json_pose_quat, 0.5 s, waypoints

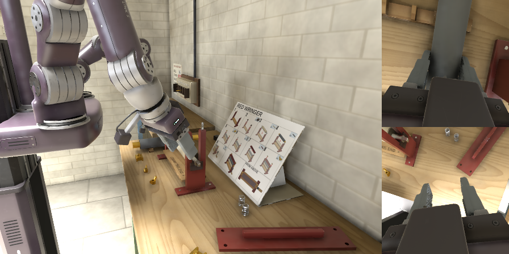R 335 -389 277, 49 26 -83, 45 -89 -2, 52. L 460 286 41, 49 1 -87, 0 -100 0, 51. Base. Camera 184 -898 499, 31 90 -30, 95 -32 -1
{"right": {"position": [0.335, -0.389, 0.277], "rotation": [0.074, -0.932, -0.217, -0.279], "gripper": 0.052}, "left": {"position": [0.460, 0.286, 0.041], "rotation": [0.002, -0.968, -0.002, -0.251], "gripper": 0.051}, "base": [0.000, 0.000, 0.000]}

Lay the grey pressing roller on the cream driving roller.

{"left": {"position": [0.464, 0.284, 0.083], "rotation": [0.000, -0.969, 0.001, -0.249], "gripper": 0.040}}
